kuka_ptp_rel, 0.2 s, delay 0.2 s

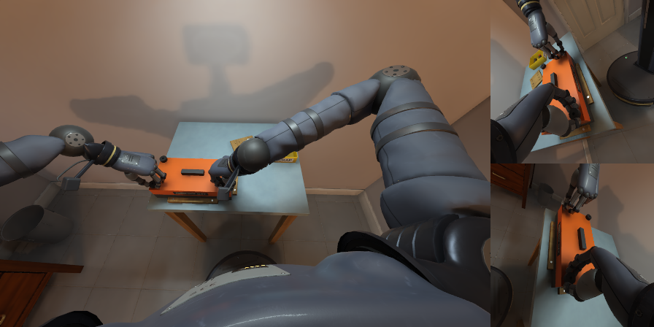R joints 93 32 -110 131 49 -58 66, 377 -14 84, -6 -6 -100, 69 72 -8, 17, tips 14 30 124, 24 61 125, 6 63 126, -10 43 56, -22 42 51. L joints 95 61 -111 107 118 -55 -64, 444 221 84, 1 8 -100, 10 99 8, 17, tips 15 -32 124, 24 -63 125, 6 -63 125, -10 -42 56, -22 -42 51. Torso joints 706. Base. Head -14 55. Camera 120 -17 567, 56 -14 -82, -24 -97 0

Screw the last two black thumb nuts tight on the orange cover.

R: PTP_REL {A1 -3.24, A2 -7.60, A3 3.53, A4 -3.46, A5 4.95, A6 -17.85, A7 22.85}
R: GRIP(2.2)
L: PTP_REL {A1 0.31, A2 -6.43, A3 -0.47, A4 -4.52, A5 -0.05, A6 -11.67, A7 -19.45}
L: GRIP(1.5)
SET_torso({t1 -1.0})
